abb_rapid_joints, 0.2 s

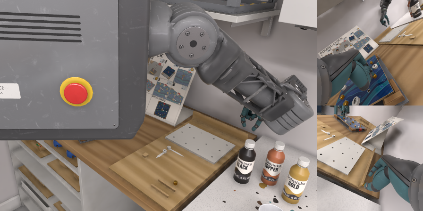R joints 4 55 10 58 91 -77 -77, 426 -628 981, -5 7 -100, 77 64 1, 13, tips 15 27 124, 15 67 125, 6 43 74, -10 40 66. L joints 67 33 -108 90 73 -5 -6, 504 -12 960, 14 -29 -95, -38 87 -32, 0, tips 21 -44 80, 18 -46 124, 7 -44 74, -10 -40 66. Torso joints 621. Base. Camera -470 -133 1522, 89 -12 -45, -11 -99 6
T_ROB_R: MoveAbsJ [3.9,55.0,10.2,57.9,90.8,-76.9,-77.1], vmax, fine, tool0;
T_ROB_R: g_MoveTo 12.8;
T_ROB_R: Set_thumb [14.9,26.9,124.4];
T_ROB_R: Set_index [15.4,66.5,125.4];
T_ROB_R: Set_middle [6.1,43.0,74.0];
T_ROB_R: Set_ring [-10.1,40.2,65.8];
T_ROB_L: MoveAbsJ [66.9,33.4,-108.2,89.8,73.1,-4.5,-5.8], vmax, fine, tool0;
T_ROB_L: g_MoveTo 0.0;
T_ROB_L: Set_thumb [20.9,-43.9,80.2];
T_ROB_L: Set_index [17.6,-45.6,123.7];
T_ROB_L: Set_middle [6.6,-43.8,74.4];
T_ROB_L: Set_ring [-9.7,-40.3,66.2];
Set_torso [621.4];
Set_base [0.0,0.0,0.0];

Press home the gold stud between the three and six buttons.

T_ROB_R: MoveAbsJ [6.4,54.3,8.7,54.3,90.0,-76.7,-79.5], vmax, fine, tool0;
T_ROB_R: Set_thumb [14.9,27.2,124.4];
T_ROB_R: Set_index [15.2,66.1,125.3];
T_ROB_R: Set_middle [5.9,43.3,73.6];
T_ROB_R: Set_ring [-10.2,40.9,65.2];
T_ROB_L: MoveAbsJ [67.0,33.4,-108.2,89.8,73.1,-4.5,-5.8], vmax, fine, tool0;
T_ROB_L: Set_thumb [20.9,-44.3,80.0];
T_ROB_L: Set_index [16.9,-47.9,124.4];
T_ROB_L: Set_middle [6.7,-43.8,74.4];
T_ROB_L: Set_ring [-9.9,-39.8,67.0];
Set_base [0.2,0.1,0.0];
